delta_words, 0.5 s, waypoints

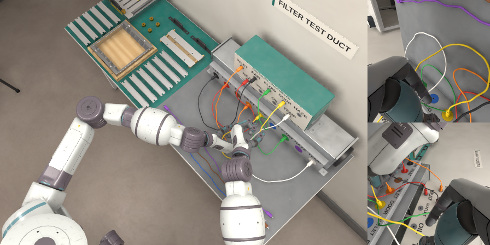R 151 1199 479, 75 48 46, -52 0 86, 10, tips 21 36 153, 23 80 155, 9 54 93. L 65 1346 535, 50 43 76, -67 -37 65, 10, tips 21 -36 153, 23 -79 155, 9 -54 93. Base. Camera 1479, -11 91 40, 99 12 0

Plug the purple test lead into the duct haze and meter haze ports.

R left 7 down 41 near 71 tipaway 1 cw 19 close 1t500500500i499500500m500500500 L left 95 up 13 away 4 tipnear 1 ccw 17 tipright 6 open 1t500500500i499500500m500500500 B500500500
